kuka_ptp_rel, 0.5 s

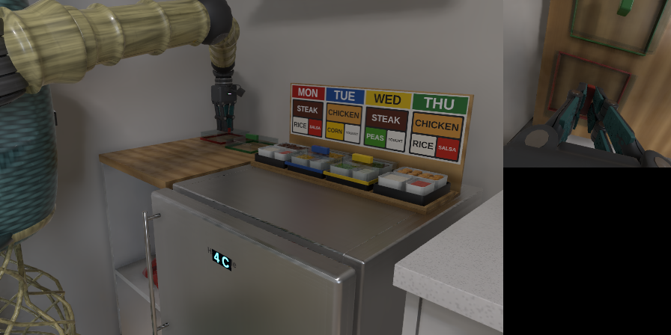R joints 102 -17 62 49 -60 -75 -39, 813 356 55, 1 0 -100, -99 -16 -1, 13. Torso joints 606. Base. Camera 76 -925 315, 53 80 -27, 83 -56 -1

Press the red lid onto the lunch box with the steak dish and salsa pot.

PTP_REL {A1 5.20, A2 4.29, A3 1.77, A4 6.75, A5 1.45, A6 -1.26, A7 1.59}
GRIP(0.3)
